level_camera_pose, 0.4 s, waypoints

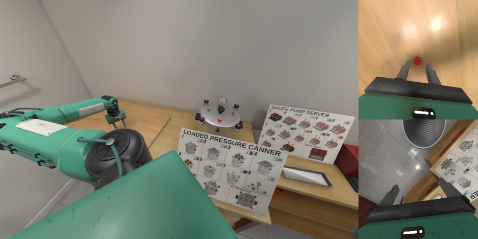R 371 304 -23, 0 100 0, -54 0 84, 110. L -411 594 595, 0 100 0, -80 0 -60, 44. Base. Head 57 41. Camera 1450, 0 66 75, 100 0 0
R593576244500600500446500584110 L397649399500600500420500440044 B500500500 E500500

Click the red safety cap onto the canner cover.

L398655399500600500420500440044
